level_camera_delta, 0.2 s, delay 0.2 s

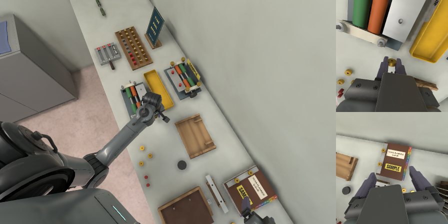R 338 700 -127, 38 82 43, 75 0 -66, 94. L -69 850 304, 0 100 0, 83 0 56, 22. Base. Head 42 69. Camera 902, 0 93 36, 100 0 0

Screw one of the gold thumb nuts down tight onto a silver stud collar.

R500500500 L501495486500450500478 B500500500
